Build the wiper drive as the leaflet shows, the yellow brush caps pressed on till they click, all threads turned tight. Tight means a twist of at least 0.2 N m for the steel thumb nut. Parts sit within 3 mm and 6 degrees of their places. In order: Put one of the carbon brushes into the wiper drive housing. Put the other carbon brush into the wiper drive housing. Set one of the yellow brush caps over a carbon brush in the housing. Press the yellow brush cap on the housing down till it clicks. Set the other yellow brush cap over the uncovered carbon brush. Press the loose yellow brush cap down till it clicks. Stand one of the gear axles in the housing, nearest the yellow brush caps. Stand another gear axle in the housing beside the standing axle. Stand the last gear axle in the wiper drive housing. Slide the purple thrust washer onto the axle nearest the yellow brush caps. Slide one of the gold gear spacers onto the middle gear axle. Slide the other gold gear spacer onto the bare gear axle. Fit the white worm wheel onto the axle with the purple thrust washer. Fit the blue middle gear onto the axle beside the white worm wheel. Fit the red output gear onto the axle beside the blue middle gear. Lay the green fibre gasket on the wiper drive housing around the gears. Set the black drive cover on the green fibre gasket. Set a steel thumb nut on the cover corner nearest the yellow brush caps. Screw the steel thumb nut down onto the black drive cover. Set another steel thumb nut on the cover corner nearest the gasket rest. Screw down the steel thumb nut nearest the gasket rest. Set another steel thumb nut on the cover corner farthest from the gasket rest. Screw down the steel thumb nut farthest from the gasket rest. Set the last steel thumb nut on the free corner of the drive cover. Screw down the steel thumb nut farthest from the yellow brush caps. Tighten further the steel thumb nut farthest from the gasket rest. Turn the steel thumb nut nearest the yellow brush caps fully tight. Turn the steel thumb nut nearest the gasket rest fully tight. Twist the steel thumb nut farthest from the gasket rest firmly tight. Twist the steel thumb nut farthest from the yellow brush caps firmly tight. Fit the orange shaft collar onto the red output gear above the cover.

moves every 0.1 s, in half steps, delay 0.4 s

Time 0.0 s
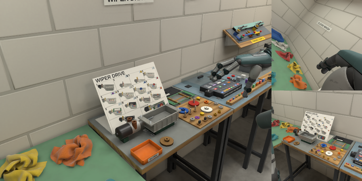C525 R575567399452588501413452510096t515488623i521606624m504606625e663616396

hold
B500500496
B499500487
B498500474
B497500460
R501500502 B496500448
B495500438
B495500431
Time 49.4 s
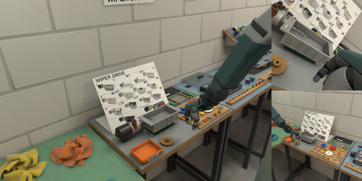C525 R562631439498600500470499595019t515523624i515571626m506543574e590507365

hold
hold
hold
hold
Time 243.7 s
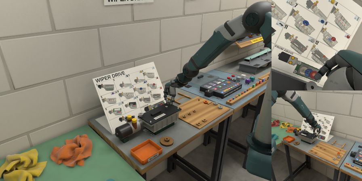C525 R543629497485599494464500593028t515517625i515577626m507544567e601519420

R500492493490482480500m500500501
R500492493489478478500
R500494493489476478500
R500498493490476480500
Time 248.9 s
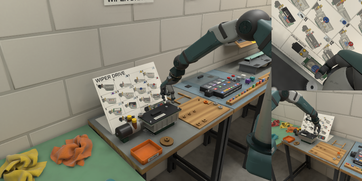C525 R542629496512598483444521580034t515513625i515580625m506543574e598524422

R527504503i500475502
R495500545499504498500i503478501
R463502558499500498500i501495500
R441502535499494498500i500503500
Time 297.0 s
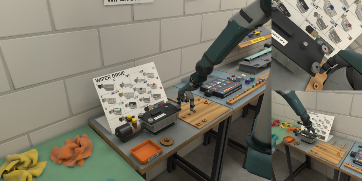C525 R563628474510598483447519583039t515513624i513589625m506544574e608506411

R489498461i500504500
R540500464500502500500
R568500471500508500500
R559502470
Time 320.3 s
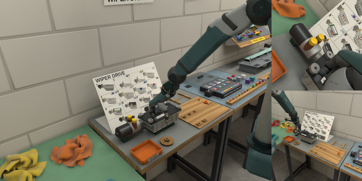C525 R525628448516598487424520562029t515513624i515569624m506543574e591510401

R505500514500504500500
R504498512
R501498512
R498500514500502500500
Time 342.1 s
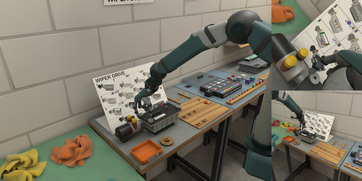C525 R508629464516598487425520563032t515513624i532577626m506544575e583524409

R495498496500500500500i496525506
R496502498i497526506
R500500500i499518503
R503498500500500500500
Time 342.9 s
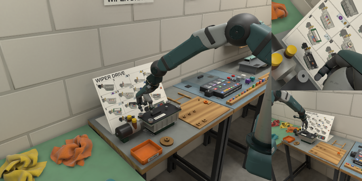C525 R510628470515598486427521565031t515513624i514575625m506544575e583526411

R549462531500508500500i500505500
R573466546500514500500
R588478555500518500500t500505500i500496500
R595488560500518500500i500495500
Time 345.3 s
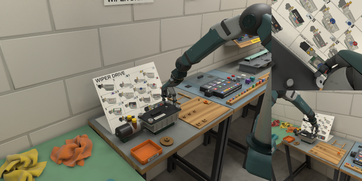C525 R543629490512598483444520580036t515513624i518583626m506544575e598520419

R537504513i489476499
Ri489473499
Ri489470498
R545502505497508500500i490467498
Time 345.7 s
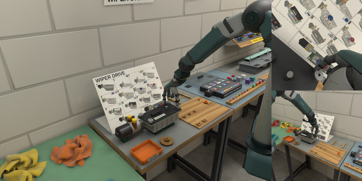C525 R547628489512598484445520581042t515513624i524596625m506544575e600518419

R555502498497510500500i491464497
R559504497i492460496
R560502504i492456495
R560502509494510499500i493453494
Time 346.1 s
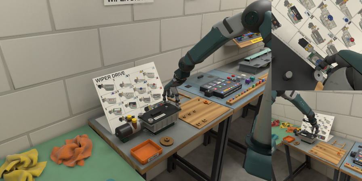C525 R547628490512598484444520581042t515513624i522596625m506544575e600518419

R561502513i494451493
R564502513496510501500i495452492
Ri495454491
R571502506
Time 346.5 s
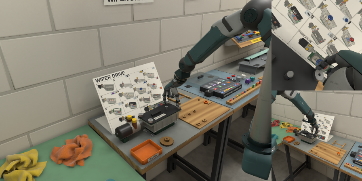C525 R547629489512598485445519581043t515513624i522597625m506544575e602515417

hold
hold
R571502510493510500500
R572502518494512502500
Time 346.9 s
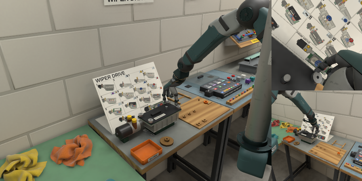C525 R546629491511598485446519582040t515513624i521591625m506544575e603514417

R567502525494512502500
R561502533
R534496530
R490490534498500501500i496512504
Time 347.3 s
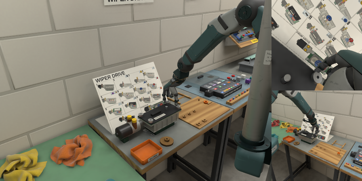C525 R546629491511598485446519582040t515513624i521591625m506544575e603513416

R470502534i496527507
R466522532i497527506
Ri500516502
R509490499
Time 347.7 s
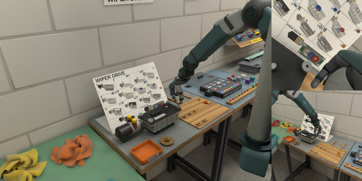C525 R554627494509598482451520585019t515513624i518549617m506544575e605515419

hold
R509482496
R490464493500498500500
R470454472500494500500
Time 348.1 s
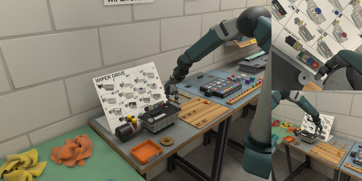C525 R548629499511598481450522584033t515513624i515578625m506544575e601522423

R462458436500488500500
R453476413500482500500
R442494409500480500500
R439500408500480500500
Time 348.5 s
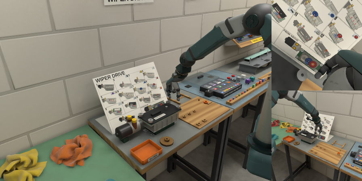C525 R549624497510598482449521584034t515513624i515580625m506544575e602520421

R442498406500480500500
R442496406500480500500
R439498408500480500500
R438500407500480500500
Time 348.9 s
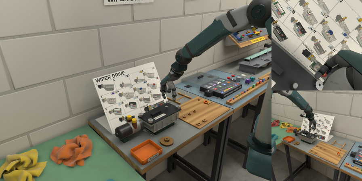C525 R539619482512598484440520578034t515513624i515580625m506544575e599513413

R440500405500480500500
R448508414500482500500
R461526435500486500500
R474532460500492500500
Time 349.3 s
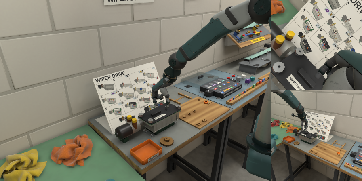C525 R529618466514598486431520569034t515513624i515580625m506544575e595509404

R487518482500496500500
hold
hold
hold
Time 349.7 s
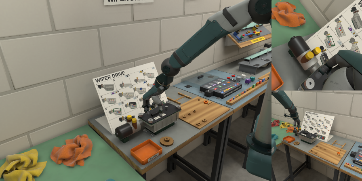C525 R518621447516598488421520558034t515513624i515580625m506544575e590509398

hold
hold
R499500498
hold
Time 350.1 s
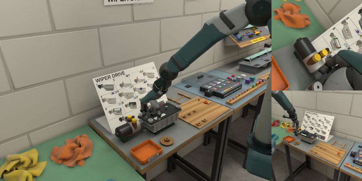C525 R516623445516598488420520557034t515513624i515580625m506544575e588510398

hold
hold
R501514502
R501528502
R501530502
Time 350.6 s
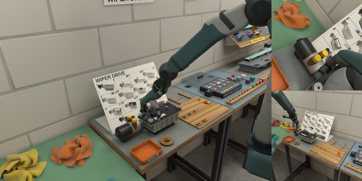C525 R516623445516598488420520557034t515513624i515580625m506544575e588510398

R503522505
R510512507500502500500
R515504511500504500500
R524500513500506500500
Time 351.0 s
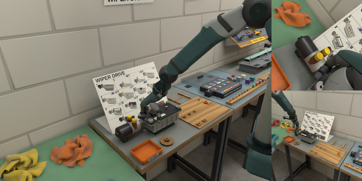C525 R516627445516598488420520557034t515513624i515580625m506544575e587511399

R531500512500506500500
R539500514500506500500i498498500
R543500519499506498500i496495500
R540502521499506498500i494490500
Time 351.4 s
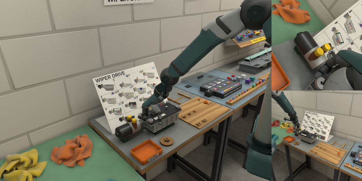C525 R517629446516598488421520558035t515513624i516580625m506544575e587513400

Ri491485499
R530504521i490481499
Ri489479499
Ri489477498
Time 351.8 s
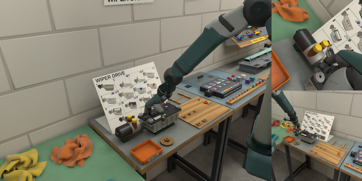C525 R521628446516598488422519560040t515513624i523592626m506544575e589510400

R536504526497508500500i489474498
R546504533497512500500i490472497
R551502537496514498500i490470497
R549502541i490468496
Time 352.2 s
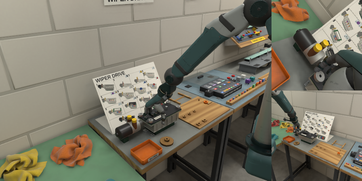C525 R521628446515598489422519559040t515513624i523592625m506544575e589510400

R544504545i488466496
R540504545i487464495
R540504545i486463494
Ri486463493
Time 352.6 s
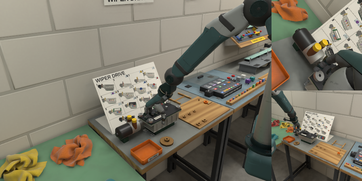C525 R521628447515598488423519560040t515513624i525592625m506544575e590510400

Ri486464492
Ri486464491
Ri487464491
R547502538497510500500i487463491
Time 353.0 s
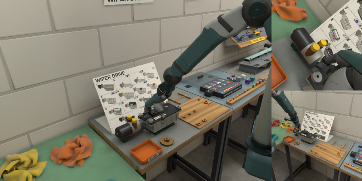C525 R521628448516598488423520561037t515513624i528586626m506544575e589511401

R545502542i488463491
R539502548497512500500i488463490
R532502551
R528502553
R527496552
R529490548499508498500i489472491
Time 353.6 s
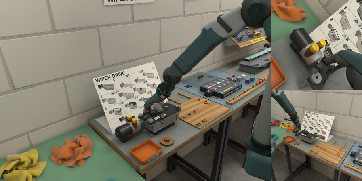C525 R520629449515598488423519561035t515513624i528582626m506544575e589511401

R523494525i500478493
R501494504500502500500i495517505
R494500499500500500500i496528508
R500500500i497526506
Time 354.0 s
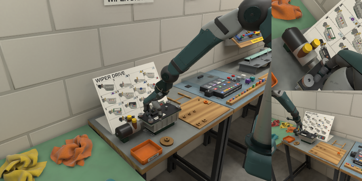C525 R519628454515598487425520563029t515513624i516570624m506544575e588513403

Ri500514502
R502500499i501506500
R501500502
R503496505t500497500i500505500
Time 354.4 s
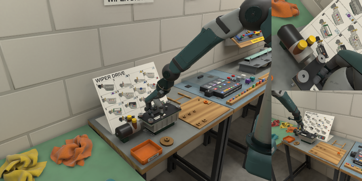C525 R521628456515598486426521564030t515513624i514571625m506544575e589514404

R509472506500502500500t500494500i500507500
R517450510500504500500
R543452526500508500500
R566472541500514500500t500505500i500495500
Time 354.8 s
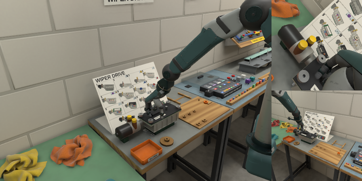C525 R521628456515598486426521564035t515513624i515580625m506544575e589514404

R579488549500516500500
R582496552500518500500i500495500
R582500552500518500500t501508500i501492500m500500499
R581506551500516500500t500499500i500499500
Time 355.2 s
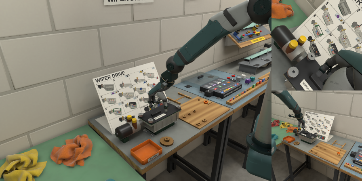C525 R525620459515598486428520566043t515508624i515587625m506544575e593509403

R562520539500512500500t501508499i501491499m500500498
R543532526500508500500t500498500i499503500m500499500
R521524512t500498500m500500501
R507508507m500500501
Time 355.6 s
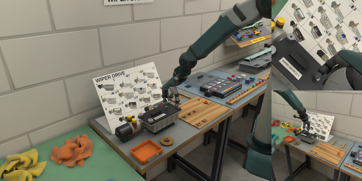C525 R542619469513598484437520575033t515514624i515580625m506544575e601506406

R502500503500500500500i500502500
hold
hold
R504512502
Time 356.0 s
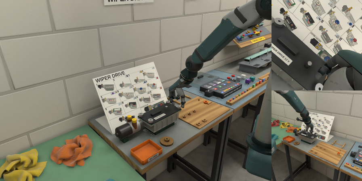C525 R551623475512598484442520579032t515515624i515579625m506543574e604507410

R507522503499502498500
R507526503
R507520503
R512510503500502500500
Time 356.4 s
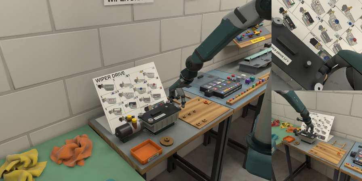C525 R551624475512598484442520579034t515514624i515580625m506544574e604507410

R520504503500504500500
R527500503501506502500
R534500503500506500500
R543500501500506500500i498497500
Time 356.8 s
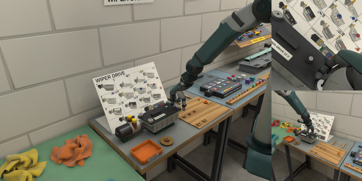C525 R552628476512598483443521579034t515514624i515580625m506544574e603510412

R547502503500508500500i496493500
R545502507i493489499
R539502509i491484499
R535504512i489480499
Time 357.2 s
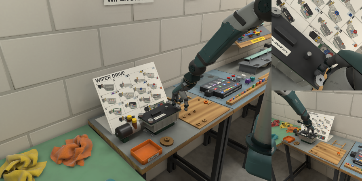C525 R555628475511598483445520581036t515514624i519586626m506544574e604509412

Ri489477499
Ri489475498
R542504514497508500500i489473498
R554502518497512500500i490471497
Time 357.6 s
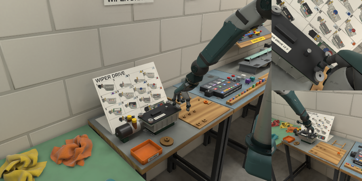C525 R557628474511598484445519581040t515513624i524593625m506544574e606507411

R560502521i490469497
R559504524496512498500i489467496
R556504526i488465495
R554502530497512500500i487464494
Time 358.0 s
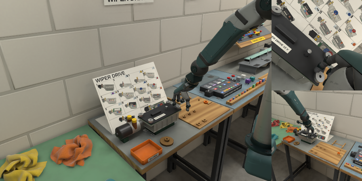C525 R557628475511598484445519581039t515513624i522591625m506544574e605507411

R552502532i486464494
Ri486464493
Ri486465492
Ri487465492
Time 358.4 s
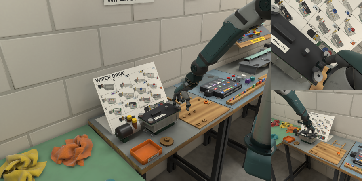C525 R557628476511598484446520582038t515513624i527589626m506544574e606507412

R557502521
Ri487465491
R556502524i488465491
R554502530497512500500
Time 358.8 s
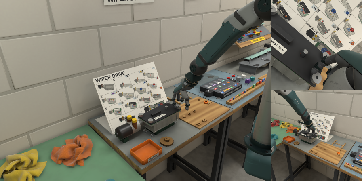C525 R557628477511598484446520582035t515514624i528583626m506544574e606508412

R550502535
R546500541497510500500
R545496539
R541494527i495471491
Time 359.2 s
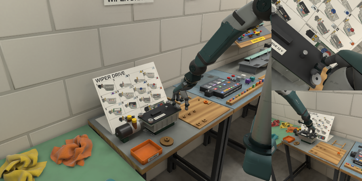C525 R556628478511598484447520582033t515514624i527580626m506544574e606508412

R511490512i496508502
R493500505500500500500i496526506
R497502502i497527506
Ri499517502
